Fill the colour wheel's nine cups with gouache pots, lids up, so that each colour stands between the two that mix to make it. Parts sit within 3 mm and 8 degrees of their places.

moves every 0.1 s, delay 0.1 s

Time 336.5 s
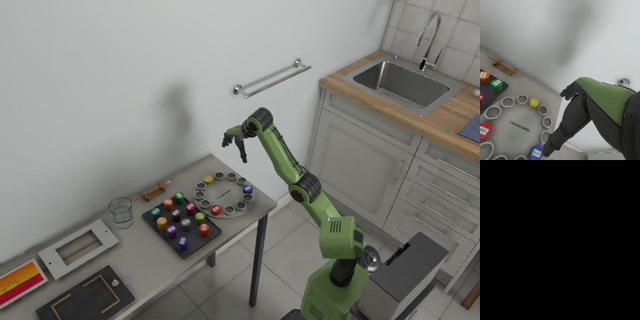C541 R503730529500600500436500577096t515488623i521606624m504606625r487607622e564734487

hold
Rm500498500
Ri498500500m500481499r500489501
Ri496500500m500456485r500458494
Ri495500500m502444462r502436467
Rm502457456r503447447
Ri498500500m502481467r502475456
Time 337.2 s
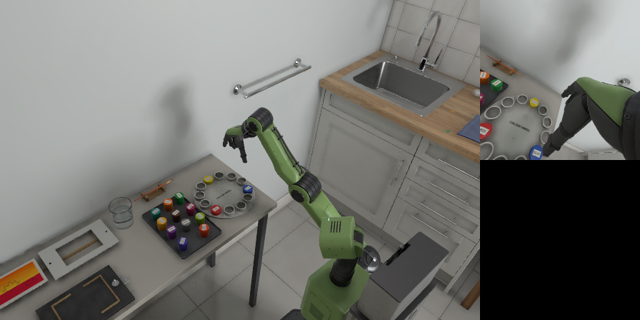C541 R503730529500600500436500577074t515488623i516605624m505548592r489544593e564734487

Rm501495486r501496477
Rm500498493r500499493
Rm500500495r500500495
R500499500
R500497500e500497500
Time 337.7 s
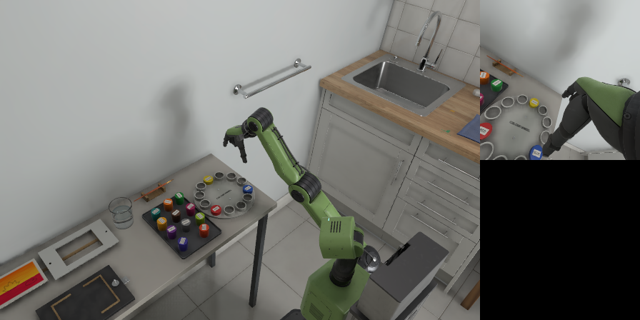C541 R503730529500600500436500577072t515488623i516605624m506544574r490540567e564733487

R500493500e500494500
R500490500e500490500
R500487500e500487500
R500484500e500484500
R499481500e500480499
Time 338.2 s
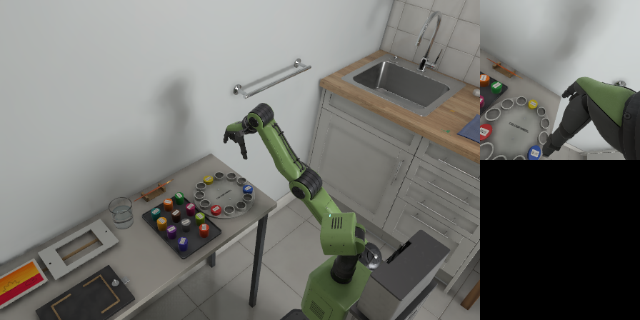C541 R503723529500600500436500577072t515488623i516605624m506544574r490540567e564727487

R499478500e501477499
R500475500e502475498
R500473500e503473496
R500473500e503474497
R499475500e501477499
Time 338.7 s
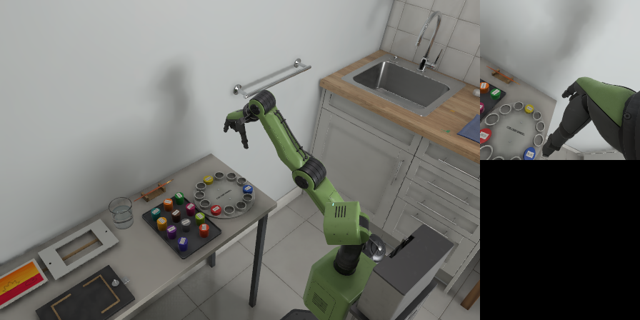C541 R503710528500600501437499577072t515488623i516605624m506544574r490540567e565713486

R498478501e500479500
R499477501e500478500
R499477500e500478500
R499477500e500478500
R499476500e501477499
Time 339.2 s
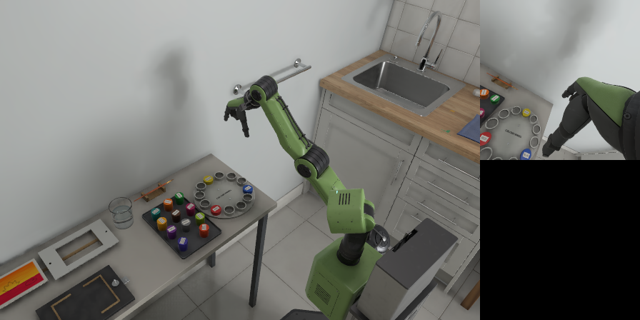C541 R503698528500600501437499577072t515488623i516605624m506544574r490540567e565701486

R499476501e501477499
R499477500e500479500
R499478501e500479500
R499477501e500478500
R499476500e501477499
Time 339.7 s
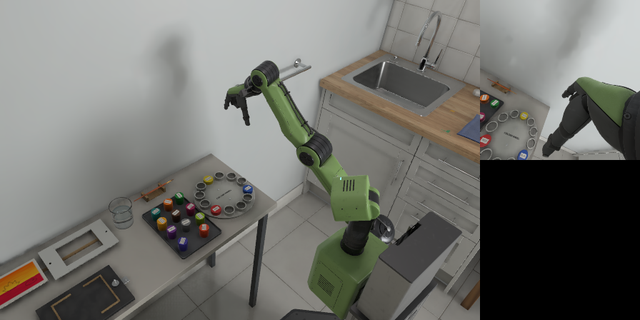C541 R503685529500600501437499577072t515488623i516605624m506544574r490540567e565689486

R499475500e501477499
R499476500e501477499
R499478501e500479500
R499477501e500479500
R499476500e500478500
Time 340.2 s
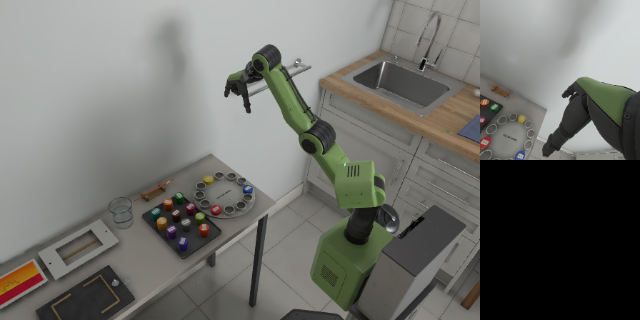C541 R503673529500600501437499577072t515488623i516605624m506544574r490540567e565676486

R500476500e501478499
R499477500e500478500
R499477501e500478500
R499477500e500478500
R499476500e501477499
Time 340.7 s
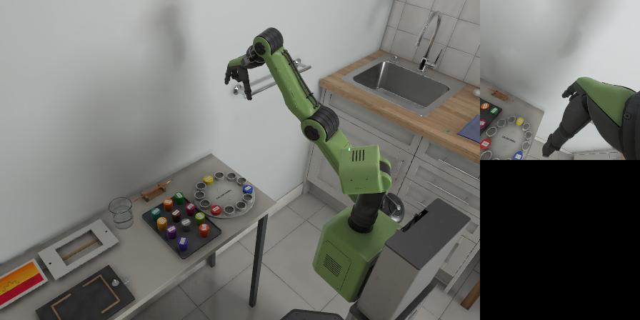C541 R503660529500600501437499577072t515488623i516605624m506544574r490540567e565664486

R499477500e500478500
R499477500e500478500
R499477501e500478500
R499476501e501477499
R500476500e501477499
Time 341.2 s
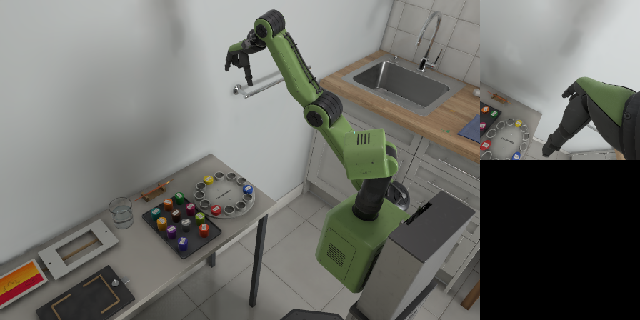C541 R503648529500600501437499577072t515488623i516605624m506544574r490540567e565651486

R500476500e500478500
R499477500e500479500
R499478501e500479500
R499479500e499480501
R499482500e497483503
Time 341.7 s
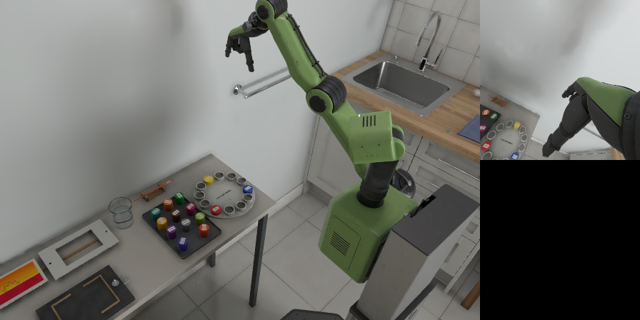C541 R503635529500600501437499577072t515488623i516605624m506544574r490540567e565639487

R499485500e497486503
R500489500e499489501
R500492500e500492500
R501494500e500495500
hold
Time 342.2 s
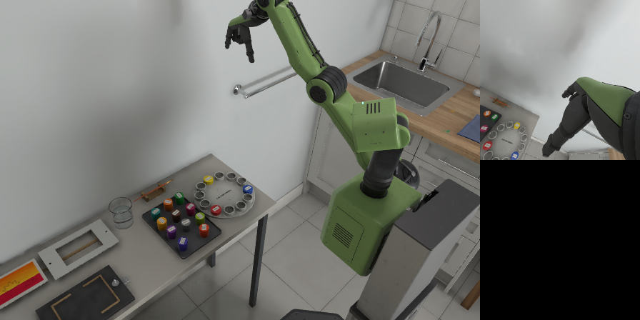C541 R503630529500600500436500577072t515488623i516605624m506544574r490540567e564633487

R500500500
hold
hold
hold
R500498499
R500493500e500493500
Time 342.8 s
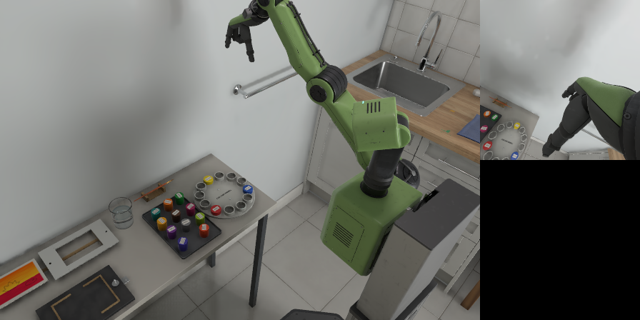C541 R502630529500600500436500577072t515488623i516605624m506544574r490540567e564633487

R500485500e500486501
R500478500e501478499
R500474500e503473497
R500472500e503473496
R500474500e502475498
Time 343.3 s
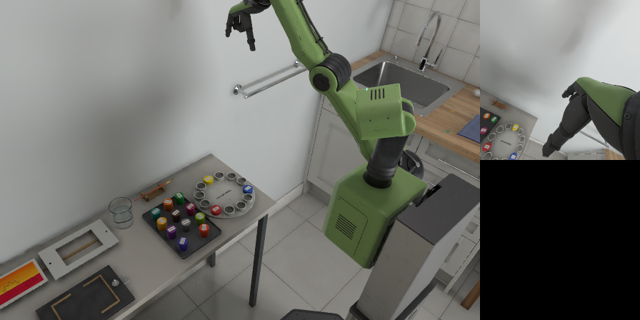C541 R503619529500600501437499577072t515488623i516605624m506544574r490540567e565624487

R499480500e499481501
R499488501e496489504
hold
hold
hold
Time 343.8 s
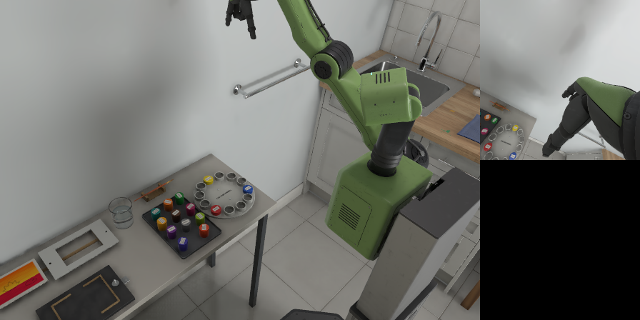C541 R502612529500600500436500577072t515488623i516605624m506544574r490540567e564616487

hold
hold
B500500502
B499500510
B497500521
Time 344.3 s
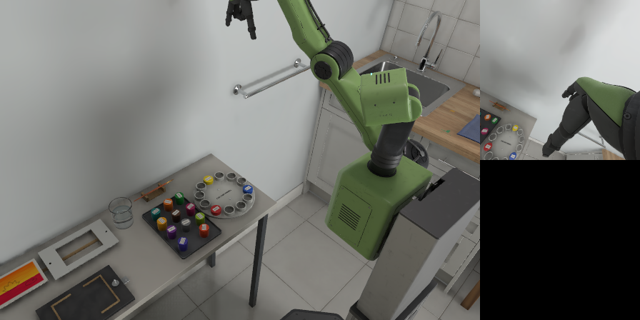C541 R502612528500600500436500577072t515488623i516605624m506544574r490540567e564616487

R499500498 B495500533
B494500544
R499500497 B493500553
B492500561
R499500499 B491499567
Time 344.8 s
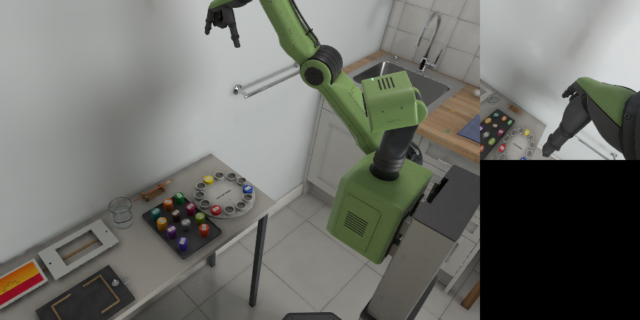C541 R485612506500600500423500564072t515488623i516605624m506544574r490540567e553616477

B490499572
B490499575
B490499576
B490499576
B490499574
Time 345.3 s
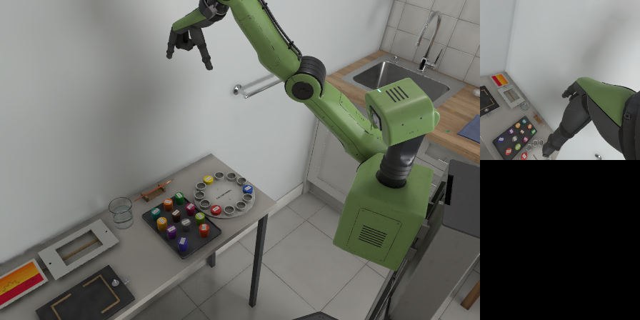C541 R467612466500600500408500540072t515488623i516605624m506544574r490540567e541616458

B490499570
B491499564
B492500556
B494500548
R500500502 B495500539
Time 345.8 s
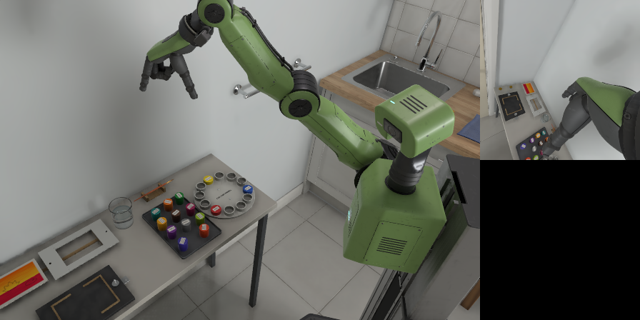C541 R462612431500600500401500517072t515488623i516605624m506544574r490540567e536616440

B496500528
R500500502 B498500516
hold
hold
R494504512499500500500t500502500i500499500 B500500500
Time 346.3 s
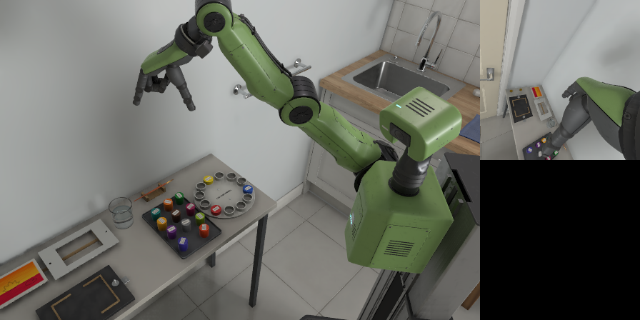C541 R462612423500600500401500511072t515488623i516605624m506544574r490540567e535616436

R489508523498501500500t500510501i499491501
R484513534498501499500t500513501i499489501
R482518541498501499500t500515501i500484501
R482522544497502500500t500514500i500486500
R483526543498502500500t500514500i500487500
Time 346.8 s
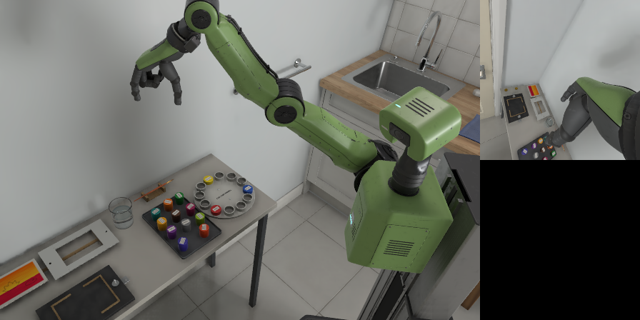C541 R454620441501600496401501513046t515505624i515588625m506544574r490540567e526626447

R484528540499502499500t500514500i500488500
R486530538t500507500i500494500r500500499
R488533537501501500500t501517498i502483498m500500498r500500497
R488537535501502500500t500502500i500497500m500499500r500501500
R490541532501502500500t500506499i500492499r500501500
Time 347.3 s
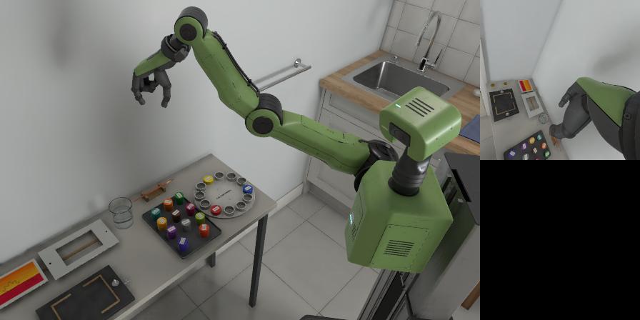C541 R447638462501600496401502517018t516524624i516570624m506544573r490540565e518644459

R492544528502501500500t499495501i499505501m500500502r500500501
R494546523503500500500
R495548518503500500500
R497550513503499500500t500498500
R498551508503498500500
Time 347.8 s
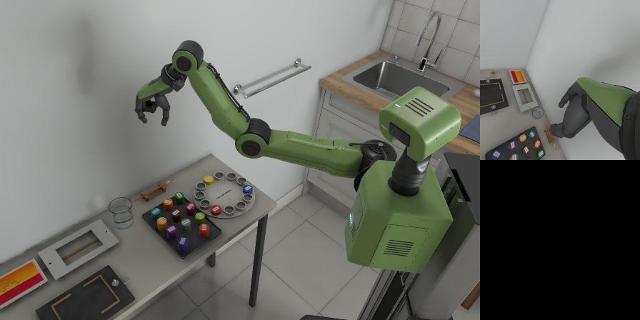C541 R444664474501600501402501517025t515519624i515575625m506544575r490540566e514671465

R500551502503498500500
R502552497503497501500
R503552492502496501500
R504551489502496501500
R505550487501496501500
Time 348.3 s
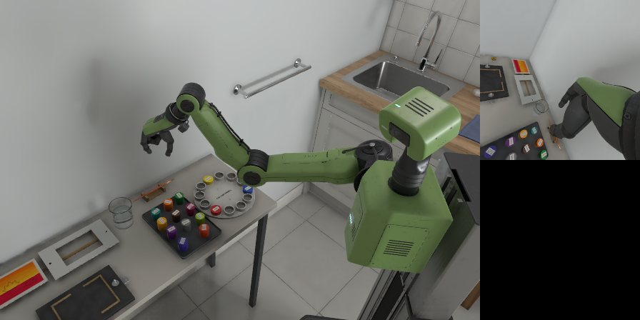C541 R445693472499600506401498511026t515518624i515575625m506544575r490540566e518698464

R506549485500496501500
R508548483500496501500
R509548482500496501500
R510548482499496501500
R511548483499496501500
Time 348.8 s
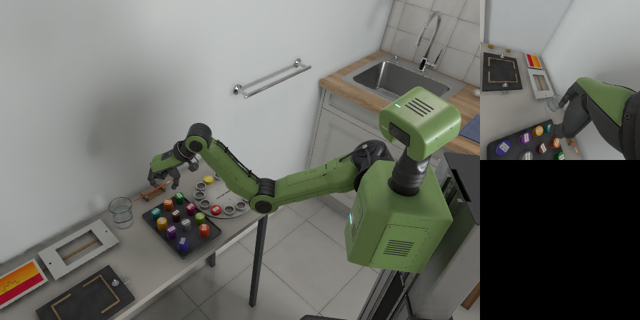C541 R449720464496600505400496504026t515518624i515575625m506544575r490540566e529721458

R512549484499496502500
R512549485499496502500
R513549487500497501500
R514548490500497500500
R514545493501497500500
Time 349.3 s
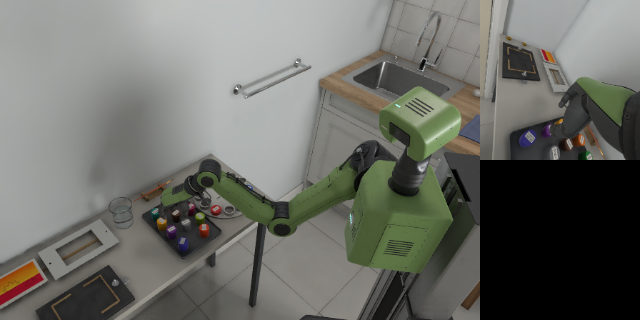C541 R456747456493600505400494497026t515518624i515575625m506544575r490540566e545738452

R513541496
R510532499501498501500
R507522500
R503511500501499500500
R501503500
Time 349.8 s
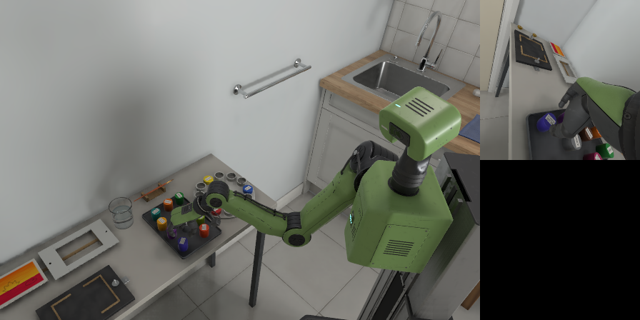C541 R460762455493600507400493494026t515518624i515575625m506544575r490540566e554745450

R500500500
R500500500
R500501500
R500505500
R500510499
R500514499
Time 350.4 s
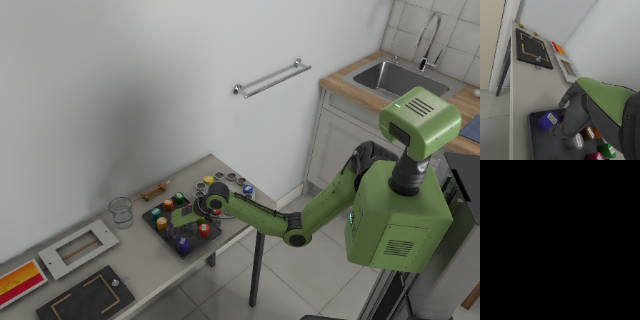C541 R460764455493600507400493494026t515518624i515575625m506544575r490540566e555745450

R500515499t500505500i500496500
R500511500i500495500
R500507500t500505500
Rt500504500i500495500
R500501500m500500499
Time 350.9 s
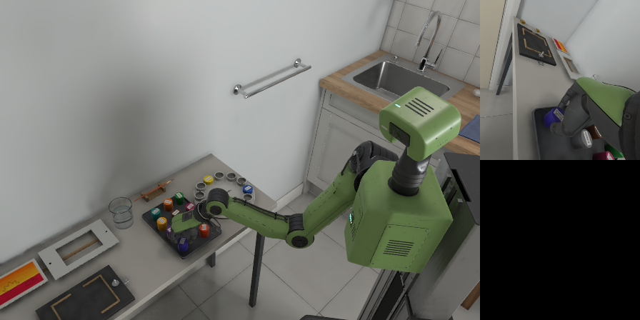C541 R460770455493600507400493494019t515523624i515570625m506544575r490540566e557746450

Rt501508498i501492498m500500497r500500498
Rt501513497i501487497r500500497
R500499500t501514497m500500497
R500491500t501514497i501487497m500500497r500500497
R500481500t501514497i502486497m500500497r500500497
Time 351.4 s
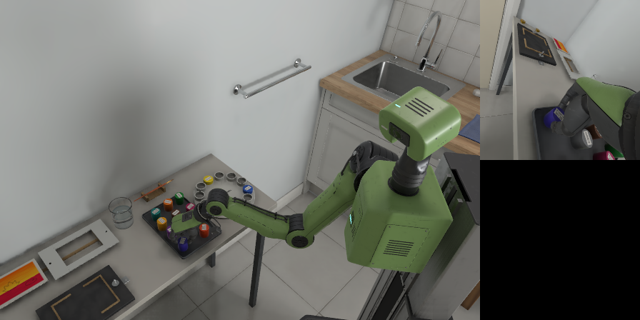C541 R460768455493600507400493494016t515525624i515569625m506544571r490540563e556746450

R502469502m500500497
R506462507500502500500m500500497r500501497
R517470519500507500500
R528484530500511500500t501513497i501488497m500500497r500501497
R534494536500514499500t501512497i501489497m500500497
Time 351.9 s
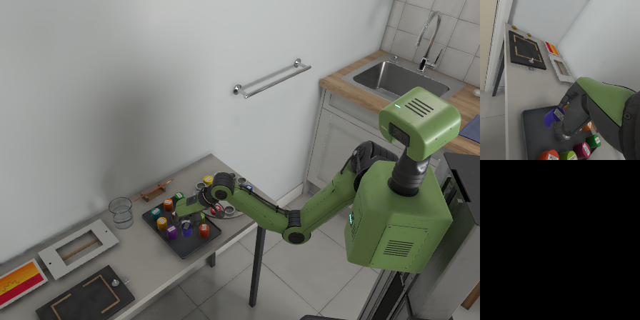C541 R468754463493599507400493503016t515525624i516568626m506544566r490541558e557746455

R535498538500516499500t501511497r500501498
R534500538500516500500i501490497m500501498
R533500537500517500500i501489497m500501498r500501499
R533500536500517500500t501514497i502487497r500501499
R531500534500517499500
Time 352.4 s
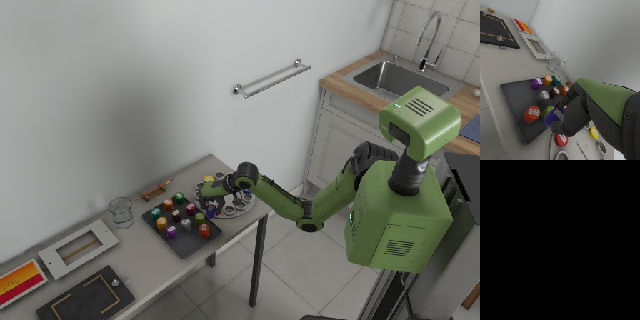C541 R487753482495600509406493534017t515525624i515568625m506545563r490542556e572749472

R529500533500517499500
R528500532500517500500
R527500530500517500500i501486496
R525499528500517499500
R524499526500517499500
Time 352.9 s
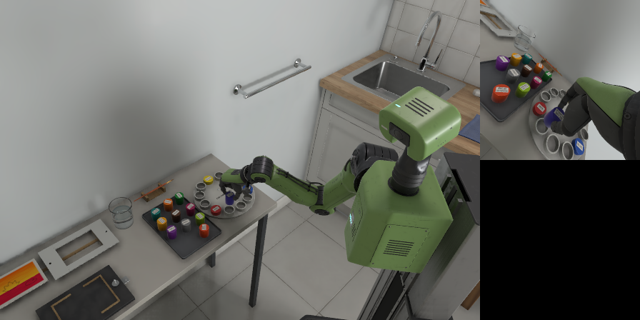C541 R503753499499600509422493563017t515525624i515568625m506545563r490543556e584746489

R522500525500517500500
R521501524500517500500
R520501522500517500500
R519505520500515499500
R516509517500513499500
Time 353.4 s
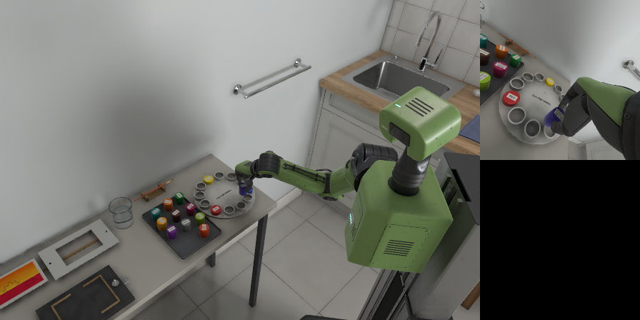C541 R513754510501600509444493582017t515525624i515568625m506545563r490543556e591741498

R510512512
R505513506
R502509502500499500500
hold
hold
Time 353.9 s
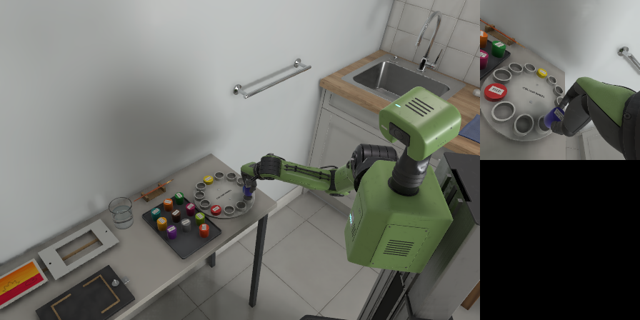C541 R517760514503600509451493587017t515525624i515568625m506545563r490543556e597739502

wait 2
R499504499500498500500
R499510499500496500500
R500512499500496500500
R500512499500496500500
R500512499500496500500
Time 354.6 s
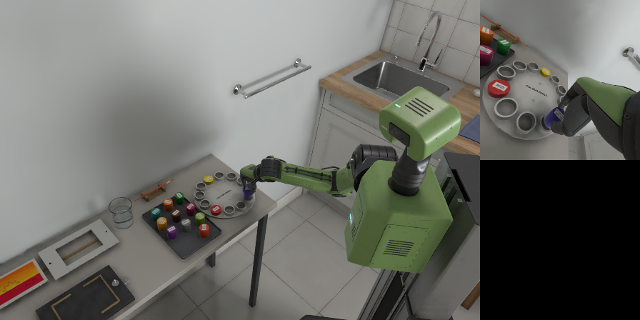C541 R517764514502600510446493584017t515525624i515568625m506545563r490543556e600740501

R500512499500496500500
R500509500500497500500
R500505500
R500502499500499501500
R500501499
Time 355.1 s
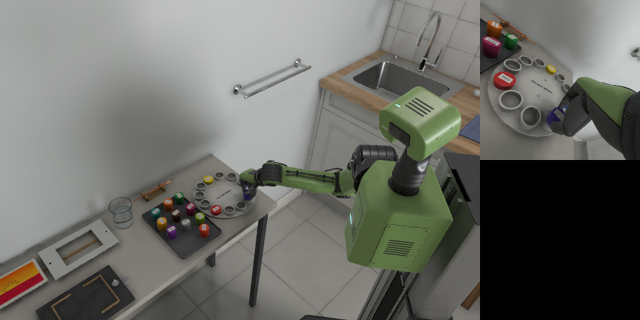C541 R517769514502600510442493581017t515525624i515568625m506545563r490543556e603740500

R500500500500500500500t500514497
hold
Rt500511498i502490498
Rt501504499i501497499
R500499499t501499500i500501500
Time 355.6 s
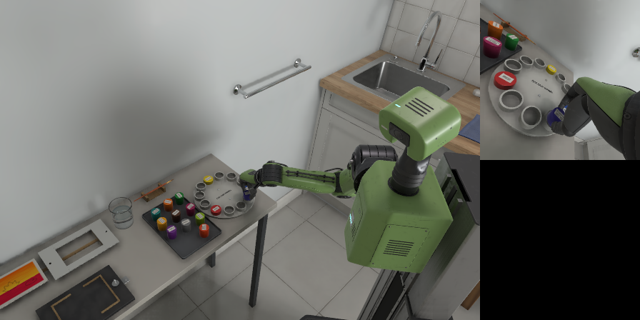C541 R517769514501600510442493581017t514524624i515568625m506545563r490543556e603740500

Rt501498500i500502500
R500497500t501497500i500503500
R500490500500503500500t500496500i499504500
R497483498500504500500t500496500i500504500m500499505r500498504
R487483491500497500500i500503500m500499506r500499505
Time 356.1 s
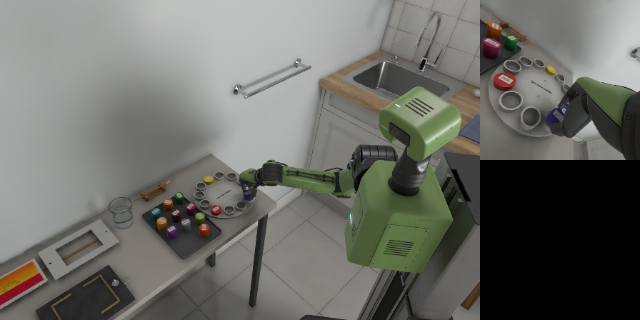C541 R517766514502600510444493583023t515520624i514573625m506545563r490543556e600740501

R476486482500488500500m500500506r500499505
R468491477499484501500m500500506r500499506
R464497474499483501500m500500506r500499505
R460500472498483502500r500499504
R457500470498484502500r500500502
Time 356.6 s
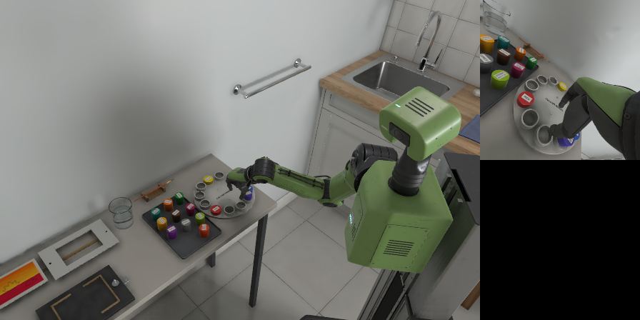C541 R501761503498600508426493567026t515518624i515575625m506544573r490540564e585746488

R457500469498484502500m500500501
R457500469498485502500
R461501472498487501500
R467502476499489501500
R478505484500492501500
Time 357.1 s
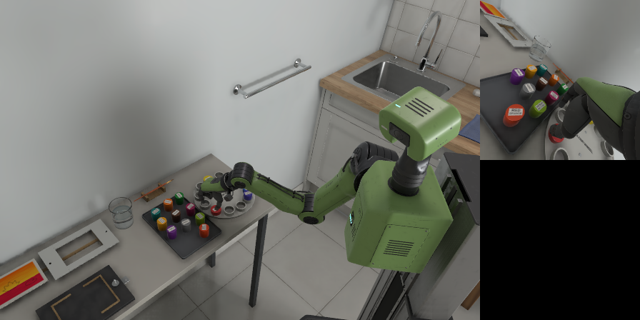C541 R478761488495600503410494544026t515518624i515575625m506544574r490540566e567747473

R488507491500495501500
R495504495
hold
hold
R500500500
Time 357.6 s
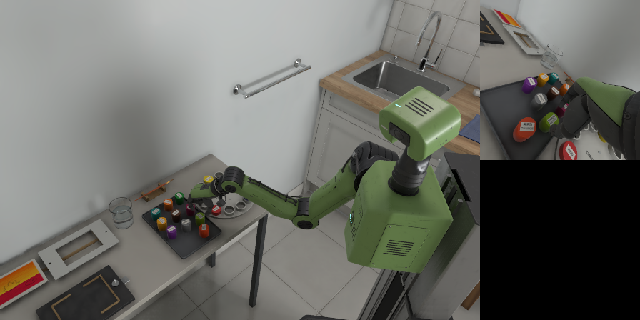C541 R473763484494600503408493538026t515518624i515575625m506544574r490541566e565747470

R500501500
R500505500
R501510499
R501512499500499500500
R500513500t500504500i500496500
R500511500t500505500
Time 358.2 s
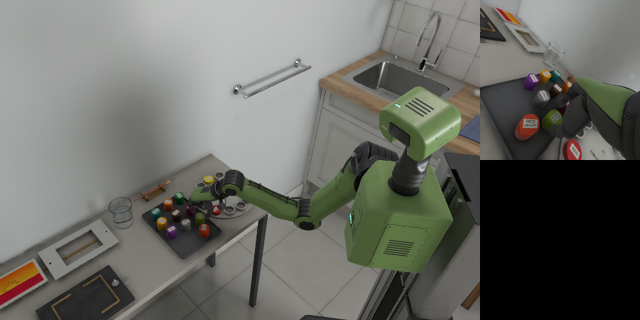C541 R473768484493600503407493537025t515519624i515575625m506544574r490541566e567748470

R500507500i500495500
Rt500504500i500495500
Rt501500500i500499500
Rt501505499i501495499m500500499r500500499
Rt501511498i501490498m500500497r500500497
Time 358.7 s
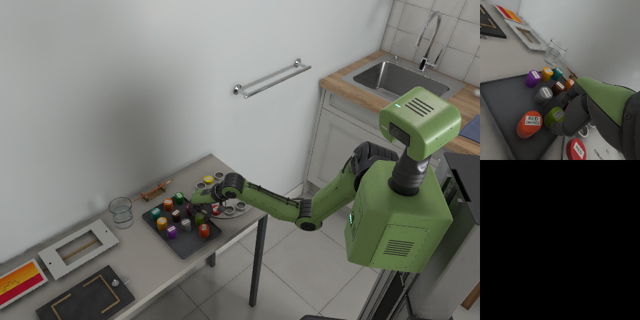C541 R473770484493600502407493537019t515523624i515570625m506544574r490541566e568749470

R500498500t501514497i502486497
R500491499m500500497r500500497
R500481500500501500500t501514497i502486497m500500497r500500497
R501468504500503500500m500500497
R503461511500506500500m500500497r500500497
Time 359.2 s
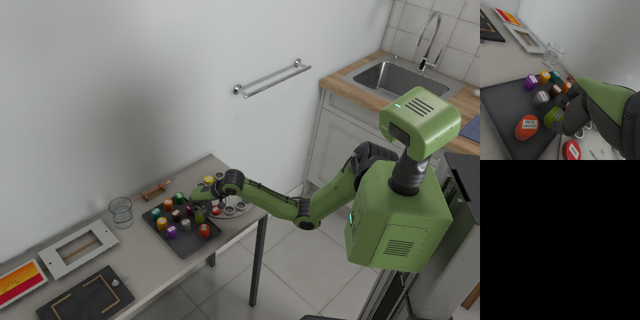C541 R473762484493600503408493539016t515525624i516568625m506544569r490541561e565747471

R506470526500511499500m500500497r500501497
R509485539500516499500
R510495545500517500500m500500497r500501498
R510499546500518500500
R511500545500518500500i501488497m500500497r500501498
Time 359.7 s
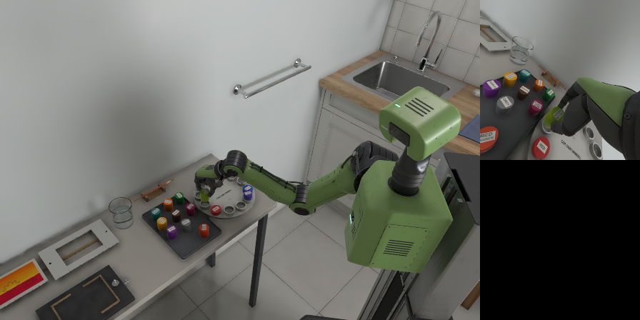C541 R478753504495600504423494563016t515525624i516568625m506544565r490542557e565742485

R511499545501518500500
R511500546501518500500
R511500546500518500500t501513497m500501499
R511499545500518500500
R511499545501517500500r500501500
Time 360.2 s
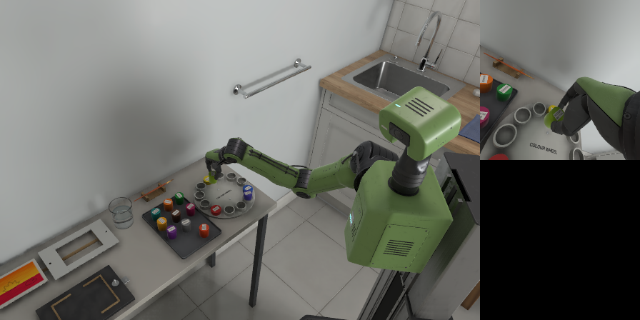C541 R484753529496600505449494586017t515525624i515568625m506545563r490543556e567735498

R511504543501515500500
R509509538500513500500
R506513524500507500500
R504514510
R503509502
